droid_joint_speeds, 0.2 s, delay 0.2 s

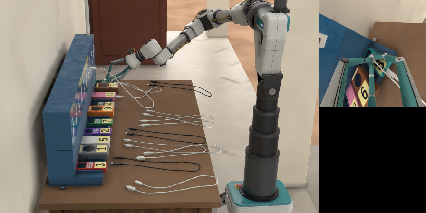R joints 58 61 -86 97 11 -44 -95, 744 -394 70, 78 -12 -61, -60 10 -79, 8, tips 0 -6 195, 12 3 197, -12 2 197. Torso joints 376. Base. Camera 671 2198 1052, -7 -91 -40, -100 7 0

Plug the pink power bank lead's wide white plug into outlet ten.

[-0.02, -0.02, 0.00, -0.04, -0.03, 0.02, 0.02, 1.00, 0.000, 0.038, -0.016, -0.056, -0.031, -0.020, 0.056, -0.032, -0.022, 0.000, 0.000, 0.000, 0.00]
